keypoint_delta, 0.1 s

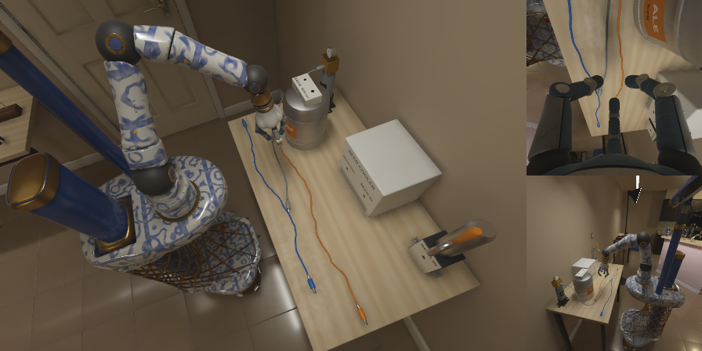R -36 733 557, 16 99 -4, 97 -17 -17, 37, tips 0 -27 147, 23 13 147, -23 13 147. Base. Camera 1760, -10 87 48, 99 11 0

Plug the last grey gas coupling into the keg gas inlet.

R498523496487493443497500479t500500500i501500500m500500500 B500500500
